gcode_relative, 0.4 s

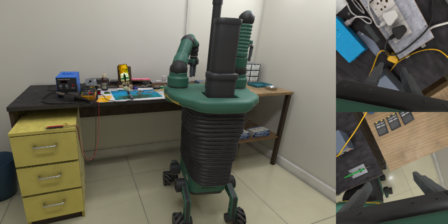R 340 -364 1035, 0 0 -100, 0 -100 0, 110. L 584 -44 864, 0 0 -100, 75 -66 0, 46. Base. Camera -1261 480 1162, 93 -16 -32, -16 -99 4

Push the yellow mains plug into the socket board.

T2 G91 G1 X-0.1 Y-0.7 Z-19.9 A0.0 B-0.2 C0.0 S46.2
